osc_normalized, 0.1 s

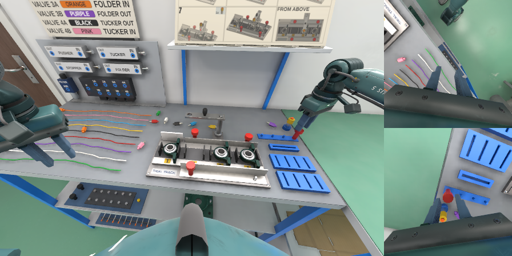R 512 -428 72, 0 0 -100, -41 91 0, 34. L 317 324 140, 0 -1 -100, -57 82 0, 34. Base. Head 0 41. Camera 113 0 412, 75 0 -66, 0 -100 0

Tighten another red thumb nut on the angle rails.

[0.000, 0.000, -0.030, 0.000, 0.000, 0.000, 0.38, 0.032, -0.066, 0.010, 0.000, 0.000, -0.014, 0.39, 0.000, 0.000, 0.000, 0.000, 0.000]
